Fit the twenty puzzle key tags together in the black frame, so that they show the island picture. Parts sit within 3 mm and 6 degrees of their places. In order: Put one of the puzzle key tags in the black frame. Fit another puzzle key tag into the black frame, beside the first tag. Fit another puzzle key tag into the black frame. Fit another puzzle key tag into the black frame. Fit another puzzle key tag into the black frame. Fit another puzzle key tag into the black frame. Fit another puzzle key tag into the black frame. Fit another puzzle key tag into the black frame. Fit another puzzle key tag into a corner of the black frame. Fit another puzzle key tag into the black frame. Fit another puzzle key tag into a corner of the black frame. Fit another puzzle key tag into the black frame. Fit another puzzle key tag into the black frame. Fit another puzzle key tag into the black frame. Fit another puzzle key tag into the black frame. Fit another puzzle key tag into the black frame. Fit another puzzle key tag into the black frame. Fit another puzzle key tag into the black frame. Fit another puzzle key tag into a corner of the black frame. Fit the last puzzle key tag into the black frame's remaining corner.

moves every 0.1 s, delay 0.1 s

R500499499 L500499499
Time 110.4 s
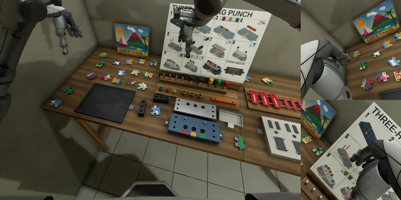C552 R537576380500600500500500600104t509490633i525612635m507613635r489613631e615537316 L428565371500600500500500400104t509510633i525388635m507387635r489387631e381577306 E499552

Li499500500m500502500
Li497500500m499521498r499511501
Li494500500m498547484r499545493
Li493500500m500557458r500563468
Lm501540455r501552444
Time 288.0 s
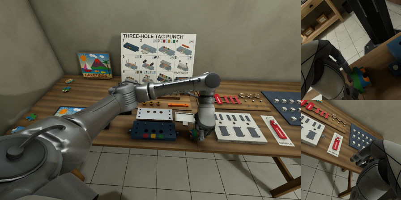C542 R644583271500600500534500594104t509490633i525612635m507613635r489613631e633515162 L554629335500600500504500600020t515475622i518426624m507453574r489456566e474586350 E528542

Lt501489497i502510496r500499497
Lt501488497i502511496m500499498
Lt501488497m500499498r500499498
L499497500t501489497m500499498r500499498
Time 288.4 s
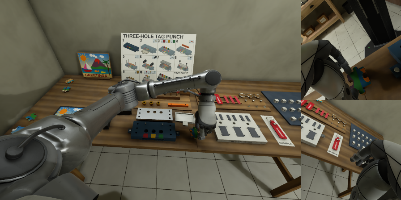C542 R645583271500600500534500594104t509490633i525612635m507613635r489613631e633515162 L554626335500600500504500600020t515475623i518426624m507453571r489455562e474585350 E528542

L498483500t501489497m500499498e499479508
L495468501500499500500t501489497e495468512
L481462504500496500500t501489497e482473512
L466466507500493500500t501489497e466484510
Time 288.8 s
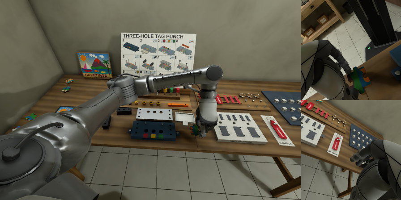C542 R644583271500600500534500594104t509490633i525612635m507613635r489613631e632515162 L553619336500600500504500600021t515475622i518426624m507451568r489454560e473578353 E528542

L453479511500491500500t501489497e452492508
L447492514499489501500
L445499514499489502500
L445500514499489501500
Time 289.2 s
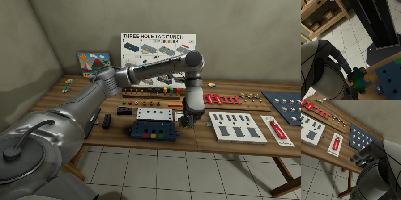C542 R644583271500600500534500594104t509490633i525612635m507613635r489613631e633515162 L540610339500600501494499600021t515475622i518426624m507451568r489454560e454574357 E528542

L445500514499489501500
L444500514499488501500
L444499514499488502500
L444499514499489502500e445487484
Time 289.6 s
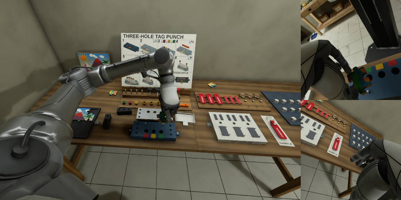C542 R645583271500600500534500594104t509490633i525612635m507613635r489613631e633515162 L514611346499600499475500597021t515475622i518426624m507451568r489454560e429573354 E528542

L445500514500489501500e449483482
L445500513500489501500
L445500513499489501500
L445500513499489502500
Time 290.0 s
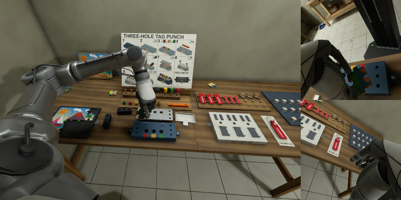C542 R645583271500600500534500594104t509490633i525612635m507613635r489613631e633515162 L492610352498600499459500591021t515475622i518426624m507451568r489454560e406566346 E528542

L445499513499488502500
L446499512499487501500e462481471
L445499509499486501500
L444500508499485502500
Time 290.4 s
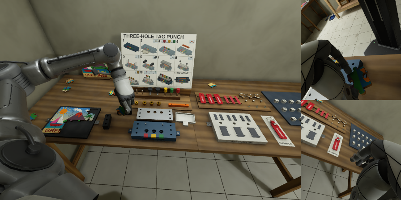C542 R645583271500600500534500594104t509490633i525612635m507613635r489613631e633515162 L469610358497600497444501583021t515475622i518426624m507451568r489454560e388558334 E528542

L444499506500484502500
L445499504499482501500
L444499502499480501500
L444499500499479502500
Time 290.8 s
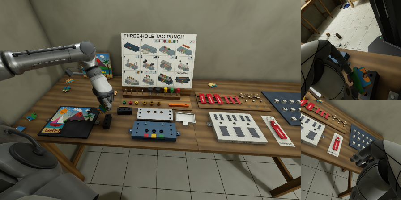C542 R645583271500600500534500594104t509490633i525612635m507613635r489613631e634515162 L446610361497600495426501567021t515475622i518426624m507451568r489454560e376543320 E528542

L444499497499478502500
L445499494498477501500
L445500493498475501500
L448503493498476501500e507468485
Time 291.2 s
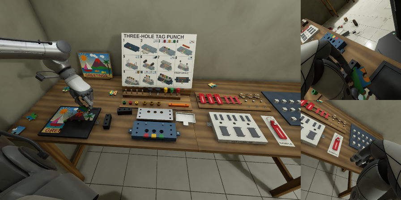C542 R645583271500600500534500594104t509490633i525612635m507613635r489613631e634515163 L422611360497600491408501540021t515475622i518426624m507451568r489454560e374520308 E528542

L456512494499480500500
L466521495499485500500
L479528496499491501500
L491530497
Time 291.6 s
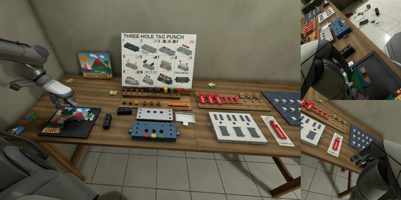C542 R645583271500600500534500594104t509490633i525612635m507613635r489613631e634515163 L404615358501599489401502511021t515475622i518426624m507451568r489454560e376512304 E528542

L498527498500499500500
L500523499
L501513499
hold
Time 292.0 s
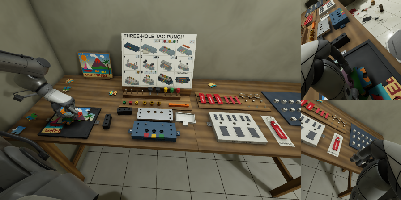C542 R645583271500600500534500594104t509490633i525612635m507613635r489613631e634515163 L402627358501599488400502507021t515475622i518426624m507451568r489454560e374519307 E528542

hold
hold
L500499499
hold
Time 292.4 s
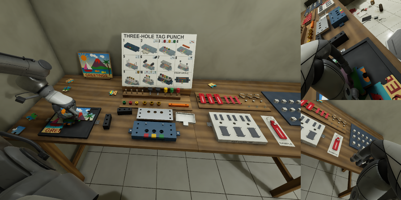C542 R645583271500600500534500594104t509490633i525612635m507613635r489613631e634515163 L402628358501599489400501507021t515475622i518426624m507451568r489454560e373520307 E528542

L501500498
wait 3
L500500499
L500501500499499500500
L500501499
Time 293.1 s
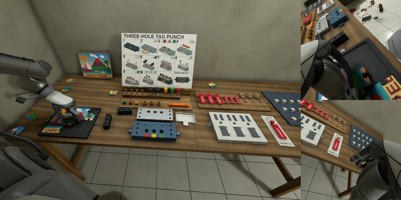C542 R645583271500600500534500594104t509490633i525612635m507613635r489613631e634515163 L402629358501599489400501507021t515475622i518426624m507451568r489454560e373520307 E528542

L500501499
L500501499
L500501499
L500501499
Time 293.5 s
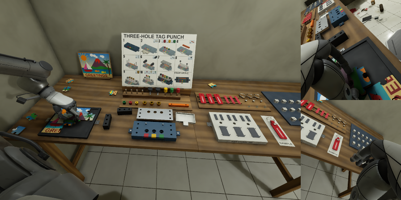C542 R645583271500600500534500594104t509490633i525612635m507613635r489613631e634515163 L402629358501599488400502506021t515475622i518426624m507451568r489454560e373521307 E528542

L499501499
hold
L500500499
hold
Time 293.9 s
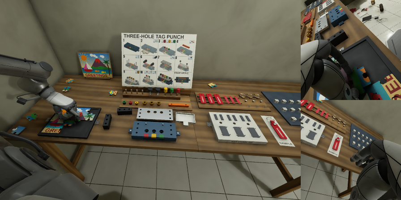C542 R645583271500600500534500594104t509490633i525612635m507613635r489613631e634515163 L402630358501599488400502506021t515475622i518426624m507451568r489454560e373522307 E528542

hold
L500500499
Lt502492499i501508497
L500500499t500497500i500503499
L500500499t500501500i500499500
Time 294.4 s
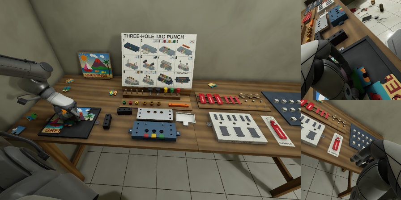C542 R645583271500600500534500594104t509490633i525612635m507613635r489613631e634515163 L402631358501599488400502506021t515475623i518426624m507451568r489454560e373522307 E528542

hold
Lt500502500i500498500
Lt499503500i499496500m500501504r500501503
Lt500502500m500501506r500502506
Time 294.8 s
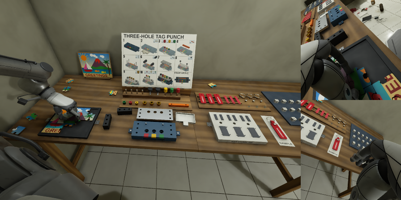C542 R645583271500600500534500594104t509490633i525612635m507613635r489613631e634515163 L402631358501599488400502506023t515477623i518424624m507451568r489454560e373522307 E528542

Lm500500506r500503507
Lm500500506r500502507
L500496499t500499500m500501506
L500491499t500501500i500498500r500500503
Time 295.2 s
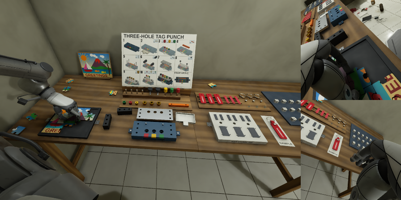C542 R645583271500600500534500594104t509490633i525612635m507613635r489613631e634515163 L402631358501599488400502506025t515478622i517421624m507452576r489457569e373522307 E528542

L500485499t499504500i499496500m500500503
L500482499
L500483499i500498500
L500486499i500499500
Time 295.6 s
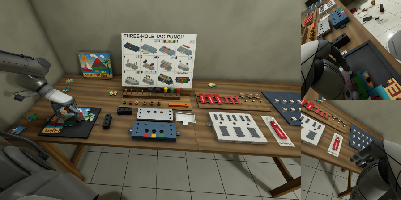C542 R645583271500600500534500594104t509490633i525612635m507613635r489613631e634515163 L402625358501599488400501506030t514481623i516418624m507453580r489457571e374518306 E528542

L500492499
hold
hold
L515496499500497500500
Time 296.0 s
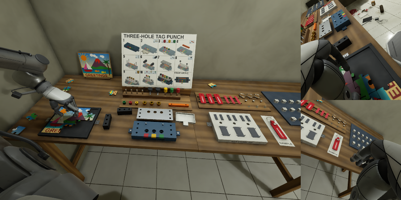C542 R645583271500600500534500594104t509490633i525612635m507613635r489613631e634515163 L402622358501599488400501506031t514482623i516417624m507453580r489457571e374516306 E528542

L532493499499493500500
L546490498499491500500
L552489498499490500500
L554489498499490500500
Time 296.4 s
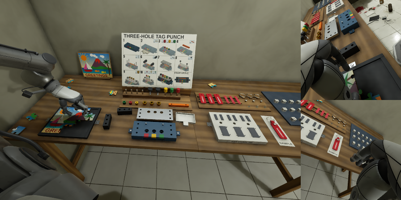C542 R645583271500600500534500594104t509490633i525612635m507613635r489613631e634515163 L416620358502599486400501497031t514482623i516417624m507453580r489457571e375514305 E528542

L554489499499490499500
L553489499499490499500
L553489499499489499500
L554490498499489499500
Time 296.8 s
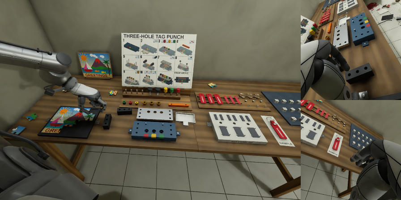C542 R645583271500600500534500594104t509490633i525612635m507613635r489613631e634515163 L439615357503599484402500482031t514482623i516417624m507453580r489457571e376513305 E528542

L554490498499489499500
L554490499499490499500
L554490499499490499500e486557513
L554490499500489499500e488573517
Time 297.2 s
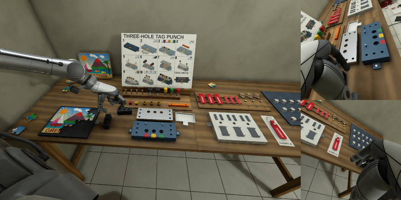C542 R645583271500600500534500594104t509490633i525612635m507613635r489613631e633515163 L461611357505598482405499468031t514482623i516417624m507453580r489457571e374521309 E528542

L554490500500488498500
L555489500500489498500
L555489500500489499500
L555489499500489499500
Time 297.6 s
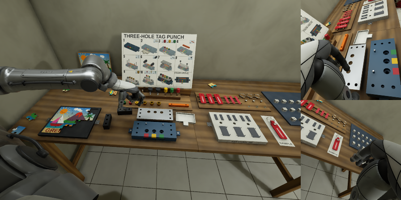C542 R645583271500600500534500594104t509490633i525612635m507613635r489613631e634515163 L481608356509598482411500455031t514482623i516417624m507453580r489457571e374550319 E528542

L554489499499489498500
L553489498499490498500
L553489498499490499500
L553490498499489499500
